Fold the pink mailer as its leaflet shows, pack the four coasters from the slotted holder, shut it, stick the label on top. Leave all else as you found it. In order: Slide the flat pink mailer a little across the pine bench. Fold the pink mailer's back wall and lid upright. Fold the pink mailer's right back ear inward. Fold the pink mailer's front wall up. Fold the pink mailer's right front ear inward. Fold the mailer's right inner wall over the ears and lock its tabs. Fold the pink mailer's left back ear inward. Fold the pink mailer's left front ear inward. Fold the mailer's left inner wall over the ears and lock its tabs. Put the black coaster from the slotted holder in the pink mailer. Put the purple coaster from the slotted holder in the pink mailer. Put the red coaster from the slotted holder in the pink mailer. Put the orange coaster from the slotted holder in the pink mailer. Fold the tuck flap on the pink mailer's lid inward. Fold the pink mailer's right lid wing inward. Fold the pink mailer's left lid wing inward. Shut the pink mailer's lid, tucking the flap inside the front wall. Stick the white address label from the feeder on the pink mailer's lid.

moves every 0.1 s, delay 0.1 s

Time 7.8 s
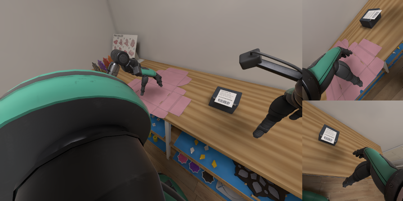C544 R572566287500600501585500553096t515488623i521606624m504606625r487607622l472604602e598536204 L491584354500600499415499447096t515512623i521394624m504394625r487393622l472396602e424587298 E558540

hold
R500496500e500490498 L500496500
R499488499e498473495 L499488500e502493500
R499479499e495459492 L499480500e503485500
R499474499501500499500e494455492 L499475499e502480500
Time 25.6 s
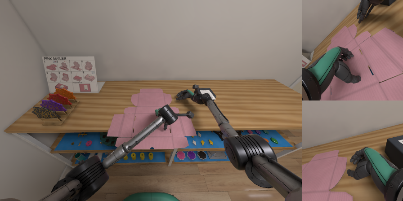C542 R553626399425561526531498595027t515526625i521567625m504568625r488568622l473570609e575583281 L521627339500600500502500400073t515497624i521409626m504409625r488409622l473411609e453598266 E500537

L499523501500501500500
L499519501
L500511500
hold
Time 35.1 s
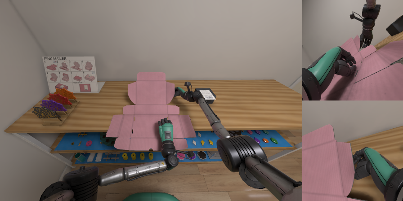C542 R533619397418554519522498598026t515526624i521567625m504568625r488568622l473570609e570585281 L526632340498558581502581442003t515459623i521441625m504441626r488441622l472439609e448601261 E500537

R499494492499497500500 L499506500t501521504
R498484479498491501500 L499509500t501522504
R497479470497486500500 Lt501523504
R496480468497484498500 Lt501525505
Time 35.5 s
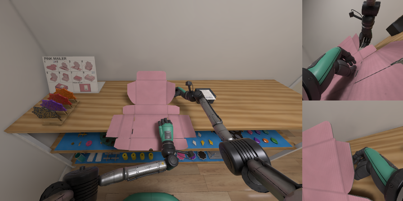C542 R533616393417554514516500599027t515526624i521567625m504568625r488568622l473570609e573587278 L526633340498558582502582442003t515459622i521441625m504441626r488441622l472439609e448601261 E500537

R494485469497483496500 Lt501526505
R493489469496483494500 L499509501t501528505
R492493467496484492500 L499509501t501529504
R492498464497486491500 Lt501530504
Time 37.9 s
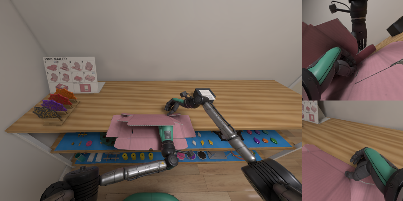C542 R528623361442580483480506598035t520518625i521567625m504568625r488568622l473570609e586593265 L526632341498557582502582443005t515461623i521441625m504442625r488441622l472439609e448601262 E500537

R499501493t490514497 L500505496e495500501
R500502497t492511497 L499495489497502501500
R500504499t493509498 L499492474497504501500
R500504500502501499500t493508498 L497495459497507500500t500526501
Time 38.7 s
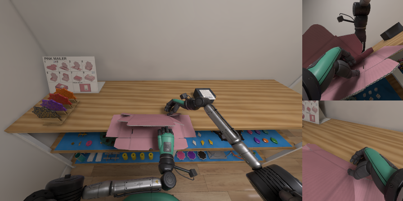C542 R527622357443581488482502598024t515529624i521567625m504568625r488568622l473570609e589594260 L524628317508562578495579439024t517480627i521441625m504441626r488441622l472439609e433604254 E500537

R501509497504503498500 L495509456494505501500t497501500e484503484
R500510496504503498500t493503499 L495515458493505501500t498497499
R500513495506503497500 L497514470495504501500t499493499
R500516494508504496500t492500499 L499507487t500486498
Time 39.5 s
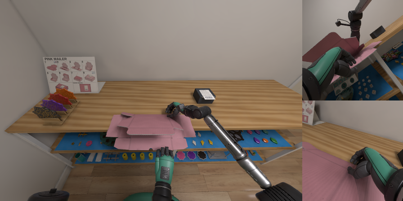C542 R528624354450586510492483598016t519536621i521567625m504568625r488568622l473570609e590599249 L522633297513569571488572432010t515466625i521441625m504441626r488441622l472439609e427605248 E500537

R498521501t486487503
Rt485484503
Rt485483503
Rt484481503
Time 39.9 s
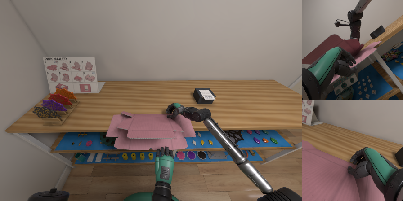C542 R528624354450586512493482598017t518535622i521567625m504568625r488568622l473570609e590599249 L522633297513569571488572432009t515465625i521441625m504441626r488441622l472439609e428605248 E500537

Rt484480502
Rt483479502 L499502505
Rt483478502 L499502506
Rt483477502
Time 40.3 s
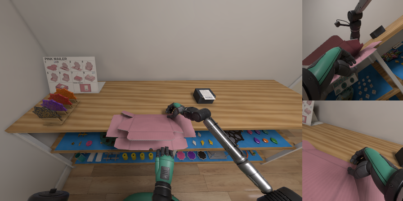C542 R528624354450586512493482598020t517533623i521567625m504568625r488568622l473570609e590599249 L522633297513569571488572432009t515465625i521441625m504441626r488441622l472439609e427605248 E500537

Rt482476501
Rt482476501
Rt482475500
Rt482474500
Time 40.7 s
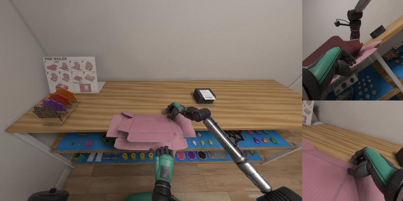C542 R528624354450586512493482598022t516531624i521567625m504568625r488568622l473570609e590599249 L522633297513569571488572432009t515465625i521441625m504441626r488441622l472439609e428605248 E500537

hold
Rt482474499
Rt482474499
Rt482474499
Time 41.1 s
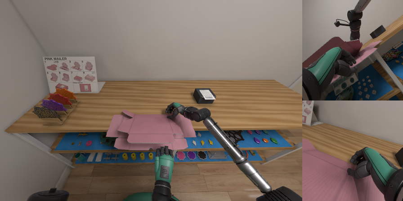C542 R528624354450586512493482598023t516529624i521567625m504568625r488568622l473570609e590599248 L522633297513569571488572432009t515465625i521441625m504441626r488441622l472439609e428605248 E500537

Rt482474499
hold
hold
R500519497
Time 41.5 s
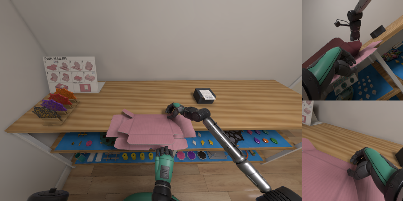C542 R528624354450586512493482598025t516528623i521567625m504568625r488568622l473570609e590599248 L522633297513569571488572432009t515465625i521441625m504441626r488441622l472439609e428605248 E500537

Rt482475499
hold
Rt495494502i500498500m500499500r500495500
Rt499499501i500497500m500498500
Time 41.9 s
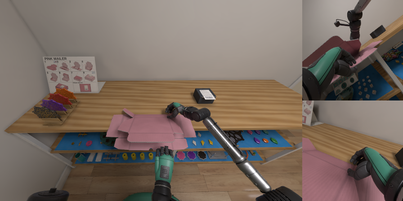C542 R528624354450586512493482598023t516529623i521567625m504568625r488568622l473571609e590599249 L522633297513569571488572432009t515465625i521441625m504441626r488441622l472439609e428605248 E500537

R500520497t499500501r500495500 Lt500502500i500497500m500498500r500497500l500497500
R499515502495497501500l499499500 L499497502498500500500t500508500i500492500m500492500r500491500l500492500
R498510506490495503500l498499500 L498494502t500514500i500487500m500488500l499487500
R498506509488495505500t496496501 L497493502498500501500t500517500i500483500m500488500r500488500l500485500
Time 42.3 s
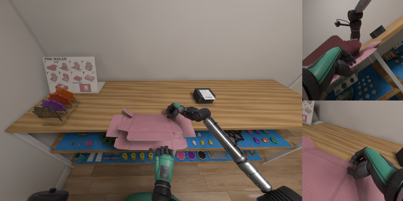C542 R528624354449586506490487599018t519533622i521565625m504566625r488564622l474572609e590597252 L522632297513570570488571431018t515469625i521437625m504437626r488436622l472434609e426604248 E500537

R497502510488495505500 L497493502497500501500t500515500i500485500m500486500r500486500l501488500
R498498511489494505500t497499501i500501500 L498493501497500500500i500491500m500489500r500489500l501492500
R499495512490493506500t497499501m500501500 L497493503497500501500r500492500l500495500
R500492515491492508500t497498501i500503500m500502500r500505500l500499500 L493492514491501502500
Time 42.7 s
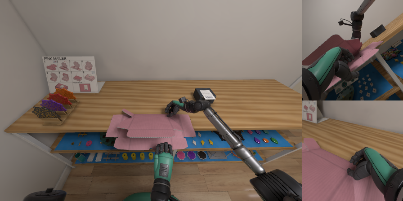C542 R527624356444582489483501598022t517528623i521565625m504566625r488562622l473571609e589594259 L521630297512572568487569429049t515485625i521421625m504422626r488422622l473420609e425604247 E500537

R500491518491492509500 L489491527486502503500e487490515
R500491519492492509500t497499500m500501500 L487490533483502503500e486487520
R501493519494493509500r500502500l500499500 L486490534482503504500
R502495519497495509500t497500500 L487490534482503504500
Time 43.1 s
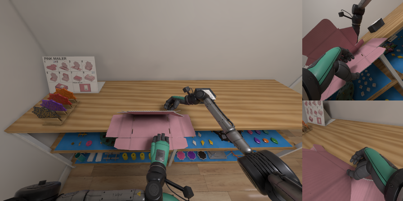C542 R527619363436570469468512594027t516525625i521567625m504567625r488567622l473571609e581587274 L516626307510586550482552416052t515487625i521420625m504419626r488419622l472417609e420599254 E500537

R502496517498497508500 L487491532483503504500
R501497513499499506500t499501500 L487494526487507504500
R501499508500501504500t501501500 L487498520491512504500
R501500505501502502500 L487500517493514503500e479478515
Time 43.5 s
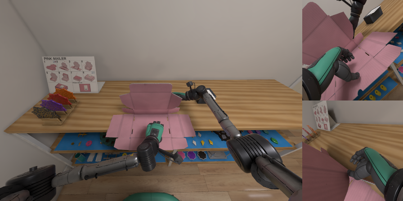C542 R527617369430562465463511592027t514526624i521568625m504567625r488568622l473570609e576582281 L510624319508595530471531409052t515487625i521420625m504419626r488419622l472417609e414593262 E500537

R500500505501502502500t501500500 L487500517493514503500
R501500506500501502500 L486501518493514504500
R501500506500501502500 L487501518492514504500
R502501506501502502500 L487500518492514503500
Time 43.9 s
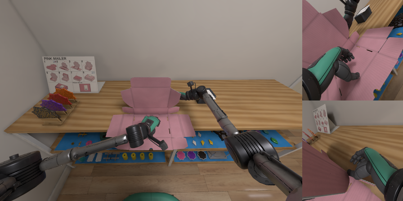C542 R528617372427560466465509593026t515527624i521568625m504567625r488568622l473570609e575581283 L505624326507598518450519415052t515487625i521420625m504419626r488419622l472417609e407583268 E500537

R502501505501503503500 L487500517493514503500
R501500505500503503500 L487500517493514504500
R501501505500503502500 L487500517493514504500
L489502515495515502500
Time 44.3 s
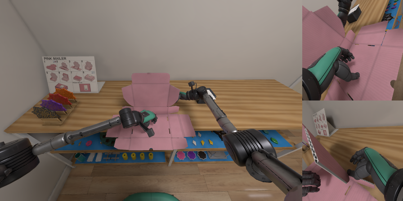C542 R528617375424557470468507594026t515527624i521568625m504567625r488568622l473570609e574580283 L499624333504600506432507427052t515487625i521420625m504419626r488419622l472417609e405575274 E500537

R501501502500501501500 L491504513498517501500
L492505511499518501500
L492505511499518502500
R501500500500501500500 L492505511499518502500
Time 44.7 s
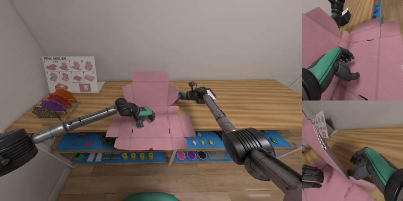C542 R528618375423556471469507595026t515527624i521568625m504567625r488568622l473570609e574580284 L496626338502600502416503446052t515487625i521420625m504419626r488419622l472417609e405570277 E500537

R501501501 L492505511499518502500
R501501501500501501500 L492508511499518501500
R500500501 L494512510499516501500
L496519506500510501500
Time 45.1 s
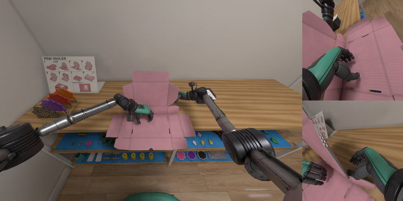C542 R528618376422556472470507595026t515527624i521568625m504567625r488568622l473570609e573580284 L492629343501600500404501470052t515487625i521420625m504419626r488419622l472417609e409570280 E500537

R500500501 L498522502
R500500500500501500500 L499515500
L498513498
R500501502500500500500
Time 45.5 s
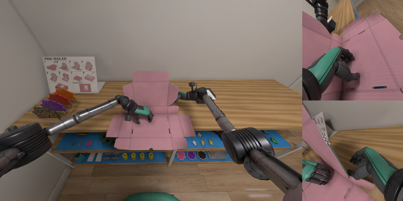C542 R528618376421555473471506596026t515527624i521568625m504567625r488568622l473570609e573580284 L492634346501600501403501476053t516488625i521421625m504420625r488419622l472417609e411572282 E500537

R500501503 Lt499498500i500498500
hold
hold
Lt499497500i500497501
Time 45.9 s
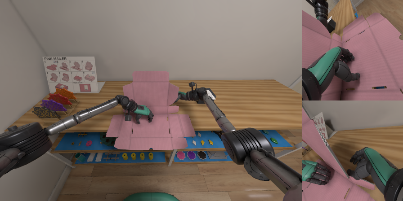C542 R528618377422556472471506595026t515527624i521568625m504567625r488568622l473570609e573580284 L492633345500600501403501476053t516488624i521421625m504420625r488419622l472417609e411572281 E500537

R500501502
R501502504500501501500
R501502507500502502500 Lt498497500
R503502509500503502500 Lt498496500
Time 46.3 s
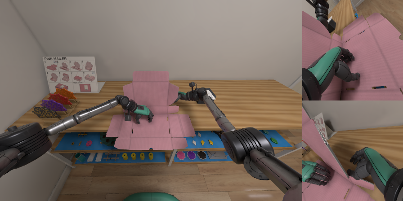C542 R529618378420554474472506596026t515527624i521568625m504567625r488568622l473570609e573579285 L492633345501600501403501476053t516488624i521421625m504420625r488419622l472417609e411572281 E500537

R508501510501503501500 Li500496501
R523498509501504499500
R538495507502504495500 Lm501499500
R542492504504503489500 Lt498496500i500496500
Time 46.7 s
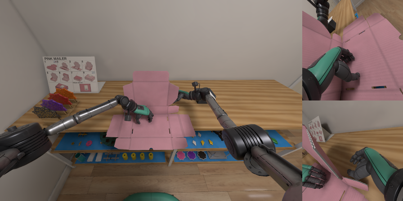C542 R538617381420557479478504597026t515527624i521568625m504567625r488568622l473570609e576577286 L492633345501600501403501476053t515487624i521420626m504419625r488419622l472417609e411572281 E500537

R538490500504501484500
R531490497504500482500
R524492496505500481500 Lm499501500
R512497493505499481500
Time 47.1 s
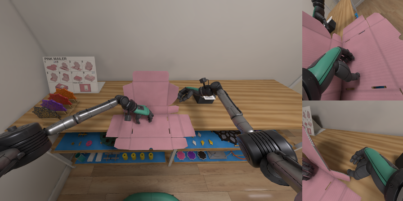C542 R553613380437577485480502598026t515527624i521568625m504567625r488568622l473570609e586579280 L492633345501600501403501476053t515487624i521420625m505419625r488419622l472417609e411572281 E500537

R501500491505497482500e517503487 Lt498495500i500496500
R495502491505496482500 Li500495500
R494502491505497482500
R493502490505497482500 Lt498495500
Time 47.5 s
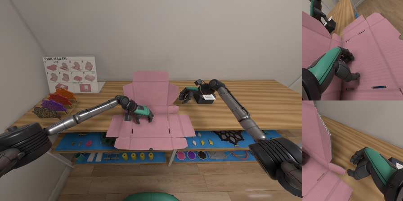C542 R553614375461592490476500597026t515527624i521568625m504567625r488568622l473570609e592580275 L492634345500600501403501476053t515487624i521420625m504419625r488419622l472417609e411572281 E500537

R494503491505497484500
R497502495503498491500
Li501495501
Lm500502501
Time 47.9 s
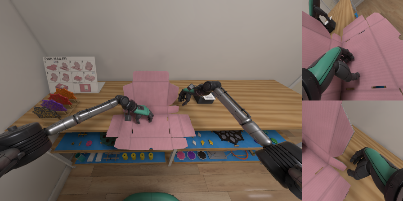C542 R552615373476597494474499597026t515527624i521568625m504567625r488568622l473570609e595581272 L492633345500600501403501476053t515487624i521420625m504419625r488419622l472417609e411572281 E500537

Lt498495500
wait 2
R500502503
R500502503500500499500
R500502503
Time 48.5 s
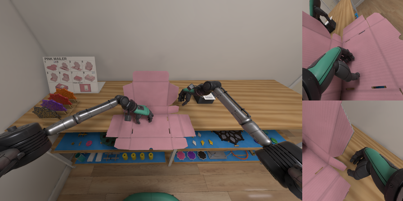C542 R552615373476597494474499596026t515527624i521568625m504567625r488568622l473570609e594581273 L492633345501600501403501476052t515487625i521420626m504419626r488419622l472417609e411572281 E500537

Lm500501500
Lt497494499
Li501494500
R497508501 L499512499m500502500
R492519501 L499511499
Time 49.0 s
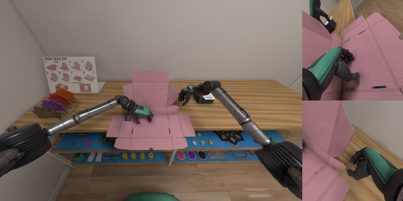C542 R552615373477597495474499596026t515527624i521568625m504567625r488568622l473570609e594581273 L492633345501600501403501476052t515486624i521420625m504419625r488419622l472417609e411572281 E500537

R490527500 L499510499
R492529501 Lt498495500m500502500
R497520489 Lt498496500
R501505470
